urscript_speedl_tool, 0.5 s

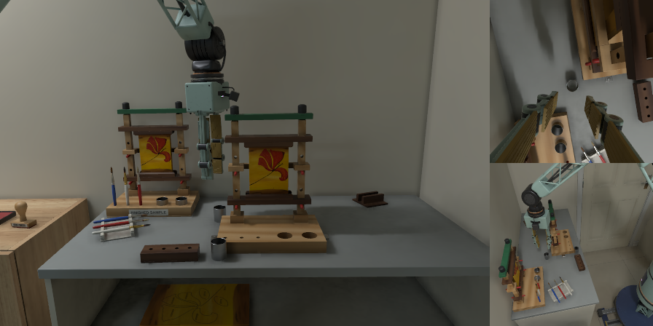R -97 244 988, 1 100 0, -32 0 -95, 58. Base. Camera 402, 0 23 97, 100 2 0

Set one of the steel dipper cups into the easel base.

speedl(in_tool([0.033, 0.002, 0.121, -0.02, -0.03, 0.40]), a=5)
rq_move(167)
set_base([0.000, 0.000, 0.000])
